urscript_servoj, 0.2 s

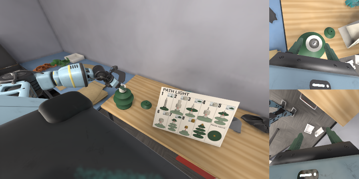R joints 47 96 -43 123 -89 83 -21, 304 -467 1032, 1 -1 -100, 76 -65 1, 80. L joints 51 83 -52 109 -104 44 9, 479 434 1004, 58 -20 -79, -32 -95 0, 75. Torso joints 509. Base. Head 34 41. Camera 95 48 1441, 62 43 -66, 57 -82 0
servoj([0.8251, 1.6802, -0.7490, 2.1433, -1.5590, 1.4459, -0.3662]) # right
rq_move(70) # right
servoj([0.8962, 1.4443, -0.9094, 1.9103, -1.8187, 0.7721, 0.1644]) # left
rq_move(82) # left
set_torso([0.509])
set_base([0.000, 0.000, 0.0000])
set_head([0.6020, 0.7215])

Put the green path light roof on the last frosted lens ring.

servoj([0.8250, 1.6787, -0.7487, 2.1422, -1.5599, 1.4474, -0.3661]) # right
servoj([0.9050, 1.5085, -0.8894, 1.9586, -1.7636, 0.7854, 0.1565]) # left
set_base([0.000, 0.000, -0.0003])
set_head([0.6005, 0.7209])
